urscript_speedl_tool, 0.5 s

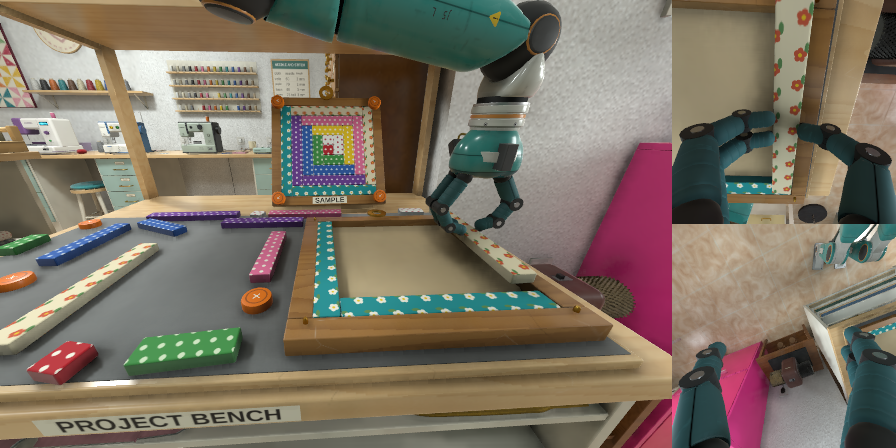R 458 -140 -34, 0 100 0, -95 0 30, 126, tips 0 -75 146, 12 74 147, -12 74 147. L 204 141 321, 0 100 5, 100 0 4, 21, tips 0 22 129, 12 -17 131, -12 -17 131. Base. Head 18 22. Camera 195, 0 37 93, 100 0 0

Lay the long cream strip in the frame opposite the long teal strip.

speedl(in_tool([0.000, 0.000, 0.000, 0.00, 0.00, 0.00]), a=5) # right
rq_move(0) # right
set_thumb([0.000, 0.000, 0.000]) # right
set_index([0.000, 0.000, 0.000]) # right
set_middle([0.000, 0.000, 0.000]) # right
speedl(in_tool([0.000, 0.000, 0.012, 0.02, 0.00, -0.03]), a=5) # left
rq_move(243) # left
set_thumb([0.000, 0.000, 0.000]) # left
set_index([0.000, 0.000, 0.000]) # left
set_middle([0.000, 0.000, 0.000]) # left
set_base([0.000, 0.000, 0.000])
set_head([0.00, 0.00])
